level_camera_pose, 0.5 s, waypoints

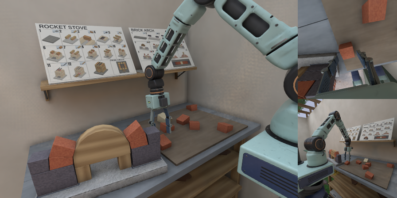R 43 354 670, 8 99 -13, 84 1 55, 71. Base. Camera 1222, -1 27 96, 100 5 0
R511589418508599487584501555071 B500500500

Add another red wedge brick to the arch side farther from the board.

R511598417508599488584500555071
